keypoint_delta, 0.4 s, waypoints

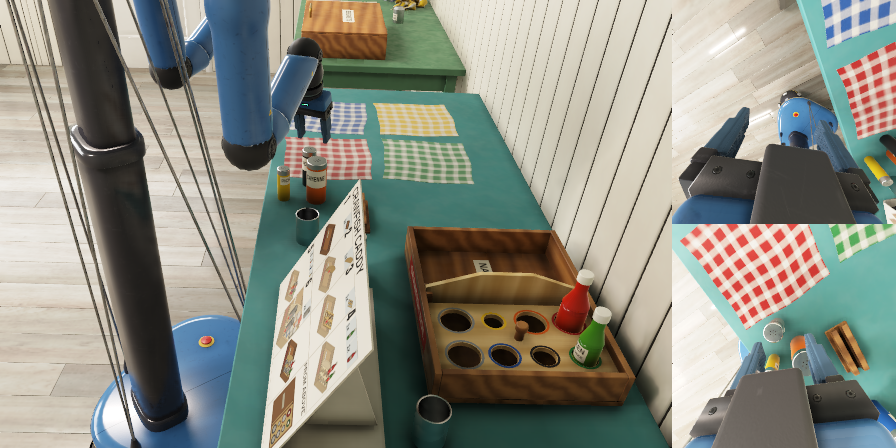R -31 640 1325, 10 97 22, 93 -1 -37, 58. L -262 632 1642, 0 100 0, 79 0 -61, 94. Base. Camera 799, 2 57 82, 100 -4 0

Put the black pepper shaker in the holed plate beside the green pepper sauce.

R490503506495500499496501503 L500500500 B500500500
